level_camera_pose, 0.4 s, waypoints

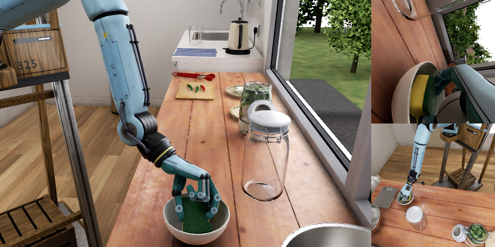R 27 471 581, 11 84 -53, 99 -12 2, 44, tips 15 15 125, 24 75 125, 6 73 126, -10 41 65, -21 40 59. Camera 535, 0 40 92, 100 0 0
R507618395511584447599488502044t500500500i500500500m500500500r500500500l500500500

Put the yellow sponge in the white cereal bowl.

R507618395511584447599488502054t500494500i500510501m500511501r500500501
